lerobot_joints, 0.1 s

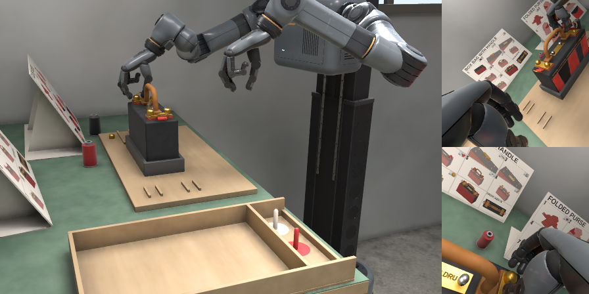R joints 53 37 -45 95 27 -97 76, 667 -149 198, -1 0 -100, 89 -46 -1, 23, tips 17 27 123, 25 67 125, 6 67 125, -13 40 66. L joints 38 63 -14 109 76 -82 3, 600 268 288, -1 1 -100, -82 57 1, 22, tips 17 -27 124, 25 -66 125, 6 -66 125, -13 -41 66. Torso joints 700. Base. Camera 1334 1164 519, -57 -76 -32, -80 60 1
{"right_j1.pos": 52.6, "right_j2.pos": 37.1, "right_j3.pos": -45.1, "right_j4.pos": 95.3, "right_j5.pos": 27.3, "right_j6.pos": -97.2, "right_j7.pos": 76.3, "right_grip.pos": 24, "right_thumb_x.pos": 16.7, "right_thumb_y.pos": 26.7, "right_thumb_z.pos": 123.0, "right_index_x.pos": 25.3, "right_index_y.pos": 66.5, "right_index_z.pos": 124.7, "right_middle_x.pos": 5.6, "right_middle_y.pos": 66.7, "right_middle_z.pos": 124.6, "right_ring_x.pos": -13.1, "right_ring_y.pos": 40.4, "right_ring_z.pos": 66.2, "left_j1.pos": 37.6, "left_j2.pos": 62.9, "left_j3.pos": -13.9, "left_j4.pos": 108.9, "left_j5.pos": 76.2, "left_j6.pos": -81.6, "left_j7.pos": 3.5, "left_grip.pos": 23, "left_thumb_x.pos": 16.5, "left_thumb_y.pos": -27.4, "left_thumb_z.pos": 123.8, "left_index_x.pos": 25.3, "left_index_y.pos": -66.2, "left_index_z.pos": 125.1, "left_middle_x.pos": 5.6, "left_middle_y.pos": -66.5, "left_middle_z.pos": 124.8, "left_ring_x.pos": -13.1, "left_ring_y.pos": -40.5, "left_ring_z.pos": 66.3, "t1.pos": 699.9, "forward.pos": 0.0, "left.pos": 0.0, "turn_left.pos": 0.0}

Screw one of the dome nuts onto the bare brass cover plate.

{"right_j1.pos": 49.8, "right_j2.pos": 42.2, "right_j3.pos": -43.0, "right_j4.pos": 99.5, "right_j5.pos": 33.4, "right_j6.pos": -86.1, "right_j7.pos": 59.8, "right_grip.pos": 24, "right_thumb_x.pos": 16.8, "right_thumb_y.pos": 26.5, "right_thumb_z.pos": 123.1, "right_index_x.pos": 25.1, "right_index_y.pos": 67.2, "right_index_z.pos": 125.1, "right_middle_x.pos": 5.6, "right_middle_y.pos": 67.0, "right_middle_z.pos": 124.5, "right_ring_x.pos": -13.3, "right_ring_y.pos": 40.3, "right_ring_z.pos": 66.2, "left_j1.pos": 37.6, "left_j2.pos": 62.9, "left_j3.pos": -13.9, "left_j4.pos": 108.8, "left_j5.pos": 76.2, "left_j6.pos": -81.6, "left_j7.pos": 3.4, "left_grip.pos": 24, "left_thumb_x.pos": 16.5, "left_thumb_y.pos": -27.6, "left_thumb_z.pos": 123.8, "left_index_x.pos": 25.4, "left_index_y.pos": -66.1, "left_index_z.pos": 124.3, "left_middle_x.pos": 5.6, "left_middle_y.pos": -66.8, "left_middle_z.pos": 124.6, "left_ring_x.pos": -13.3, "left_ring_y.pos": -40.5, "left_ring_z.pos": 66.4, "t1.pos": 700.0, "forward.pos": 0.0, "left.pos": 0.0, "turn_left.pos": 0.0}
